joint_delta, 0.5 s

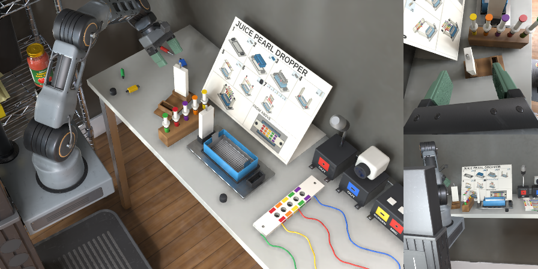R joints -32 35 88 134 -76 119, 538 144 177, 23 -67 -70, -94 -35 3, 72. Torso joints 517. Base. Camera -122 -1059 1471, 34 52 -78, 84 -55 0

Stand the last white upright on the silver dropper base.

R540516534466565527466 B500500500
